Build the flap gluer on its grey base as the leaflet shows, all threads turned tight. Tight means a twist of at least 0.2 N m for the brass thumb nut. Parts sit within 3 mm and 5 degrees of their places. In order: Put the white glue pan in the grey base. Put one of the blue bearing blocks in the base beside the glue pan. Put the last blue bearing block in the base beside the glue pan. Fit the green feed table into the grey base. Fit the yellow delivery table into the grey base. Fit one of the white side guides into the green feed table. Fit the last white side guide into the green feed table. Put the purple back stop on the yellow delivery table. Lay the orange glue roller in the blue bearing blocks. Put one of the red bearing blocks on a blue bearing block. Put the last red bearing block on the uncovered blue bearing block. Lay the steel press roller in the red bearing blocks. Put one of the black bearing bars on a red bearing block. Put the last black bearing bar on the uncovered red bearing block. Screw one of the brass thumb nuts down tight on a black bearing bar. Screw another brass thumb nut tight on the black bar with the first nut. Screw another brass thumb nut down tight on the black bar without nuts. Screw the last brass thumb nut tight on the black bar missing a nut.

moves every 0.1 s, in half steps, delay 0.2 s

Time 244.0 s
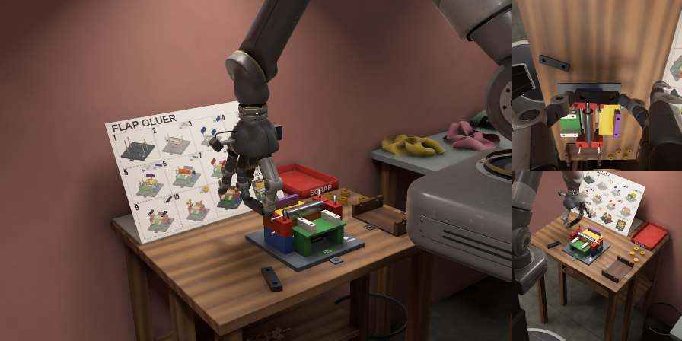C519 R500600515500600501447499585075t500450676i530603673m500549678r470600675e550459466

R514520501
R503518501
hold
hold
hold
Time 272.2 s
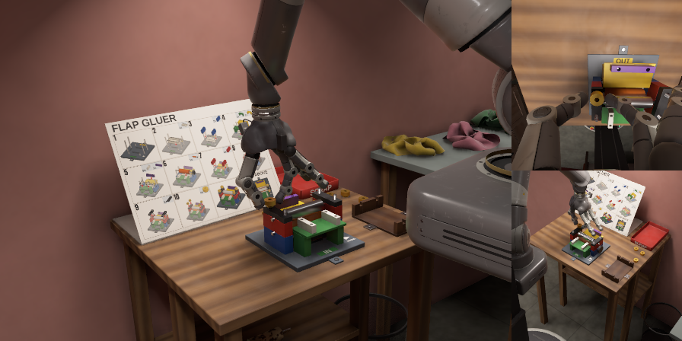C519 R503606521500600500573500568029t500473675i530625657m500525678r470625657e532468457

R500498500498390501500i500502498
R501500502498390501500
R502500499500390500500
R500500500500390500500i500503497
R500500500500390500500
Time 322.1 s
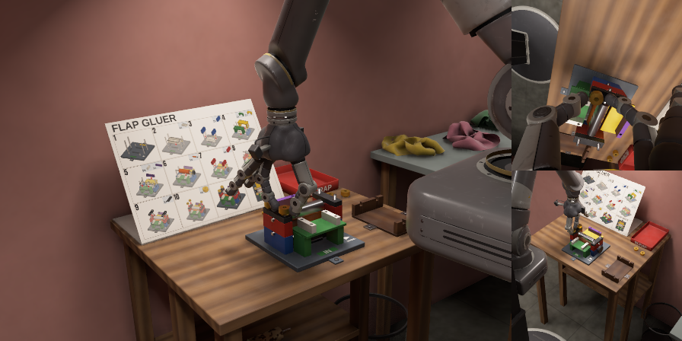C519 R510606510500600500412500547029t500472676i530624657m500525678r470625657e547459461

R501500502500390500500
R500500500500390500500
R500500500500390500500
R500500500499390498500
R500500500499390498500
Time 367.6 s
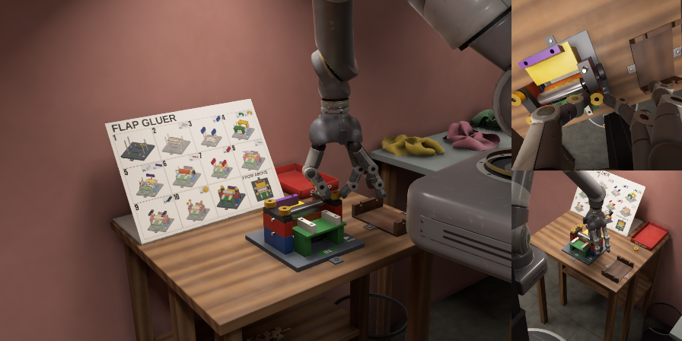C519 R540606529500600500600500493019t500478675i530596675m500520677r470595676e530470457

R501500502500614500500
R501500502500614500500
R501500502500614500500
R501500502500612500500
R501500502500610500500
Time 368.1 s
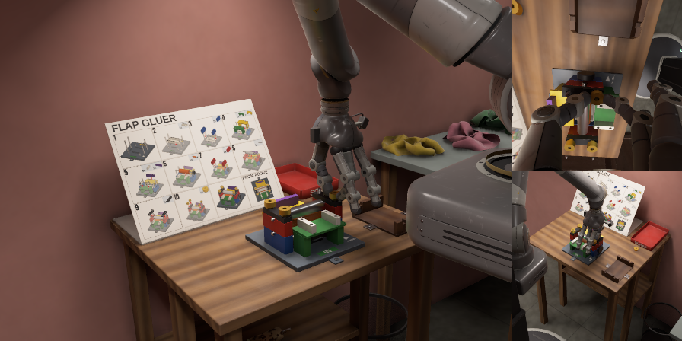C519 R539606529500600500538500407019t500478675i530595676m500520677r470595676e516483450

R501500502500598500500
R500500500499576498500
R500500500500542500500
hold
hold
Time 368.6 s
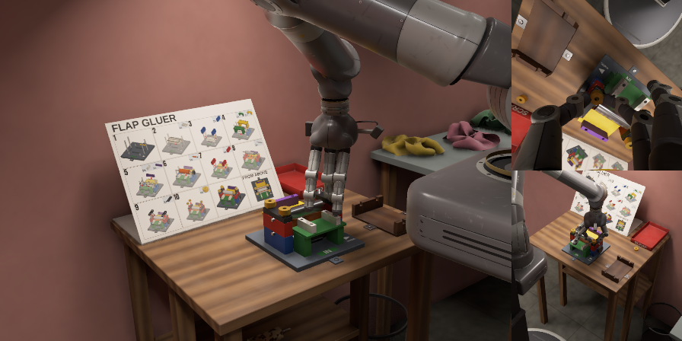C519 R539606529500600500453500412019t500478675i530595676m500520677r470595676e508495446

Rt500511496m500483493
R500498500499492498500t500504499m500494498
R500498500499476498500t500499500m500501500
R500498500500458500500t500498500m500502500
R502498499500430500500t500497500m500503500
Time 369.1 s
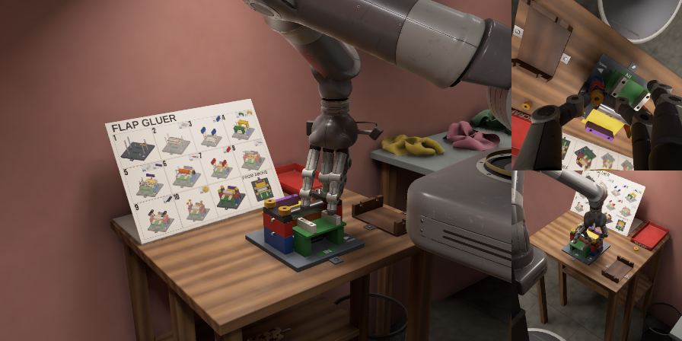C519 R539606529500600500455500411020t500478676i530595676m500521678r470595676e509494446

R502498499500402500500
R502498499500390500500
R500498500500388500500
R500498500500390500500t500499500i500511494r500511494
R500500500500390500500t500498500i500517491r500517491
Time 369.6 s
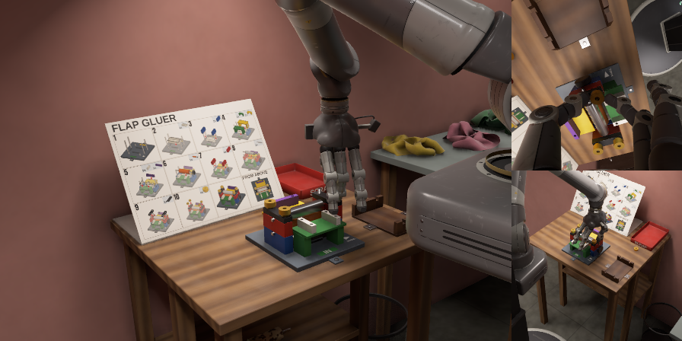C519 R540606529500600500536500407027t500475676i530595676m500524678r470595676e518480451

R502500499500390500500i500518489r500519488
R500498500500390500500i500514490m500501500r500516489
R500498500498390501500r500513490
R500500500498390501500i500507494r500509493
R500500500500390500500r500505496e544474522
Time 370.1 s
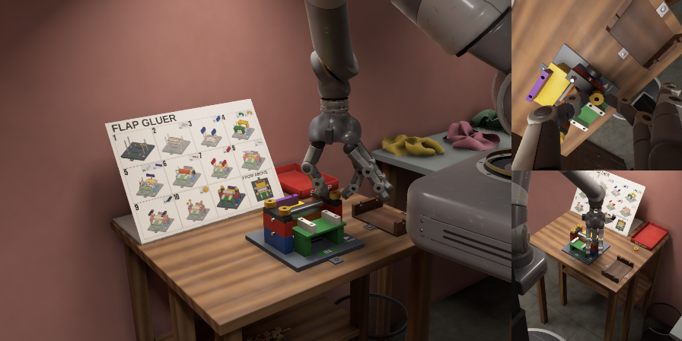C519 R540606529501600500599499487029t500473676i530613667m500525678r470617663e532469458

R499500498501390502500i500506495
R499500498498390501500r500501499
R500498500500390500500
R500498500500390500500i500506495
R502500499500390500500
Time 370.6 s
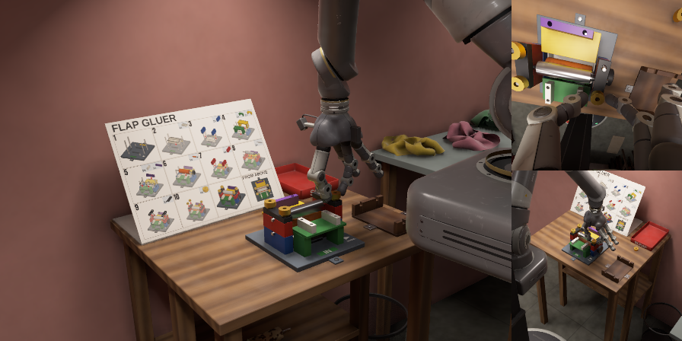C519 R539606529500600500558500581029t500473676i530615665m500525678r470624657e545462464

R501500502500390500500
R501500502498390501500i500505496
R500500500498390501500i500505496
R500500500500390500500i500505496e531494515
R500500500500390500500i500505496
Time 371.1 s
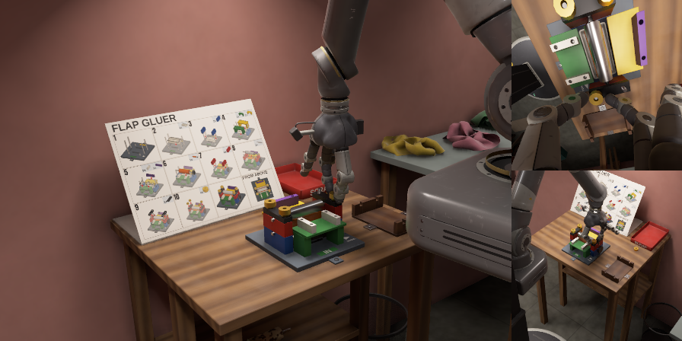C519 R540606529500600500456500590029t500473676i530619662m500525678r470624657e556459471

R501500497500390500500
R502500499500390500500
R500500500500390500500
R498498501500390500500
R501498502500390500500
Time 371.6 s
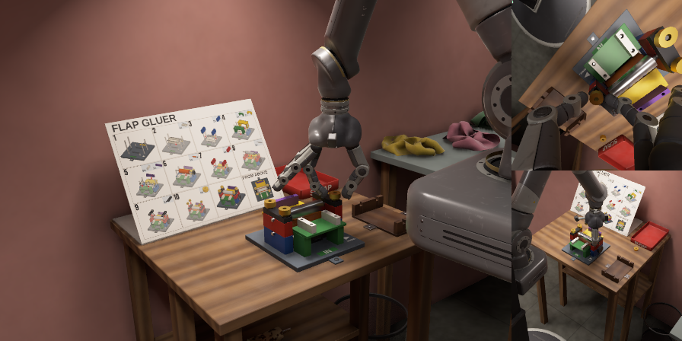C519 R540606529500600500400500503029t500473676i530624657m500525678r470624657e566458475

R503500501500390500500
R500502500500390500500
R500500500500390500500
R500500500500394500500e526504515
R500502500498406501500
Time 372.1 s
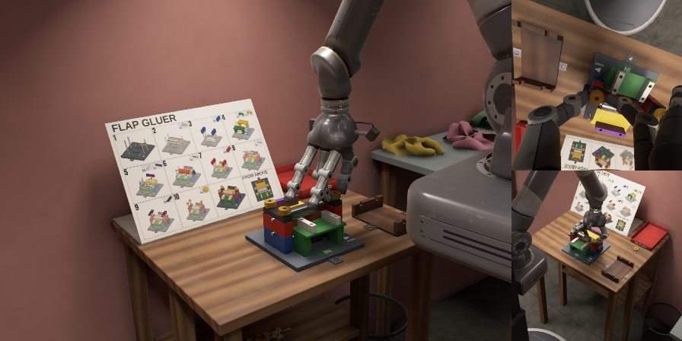C519 R539606529500600500450500413029t500473676i530625657m500525678r470624657e576458480

R499502498498424501500
R500500500500458500500
hold
hold
hold
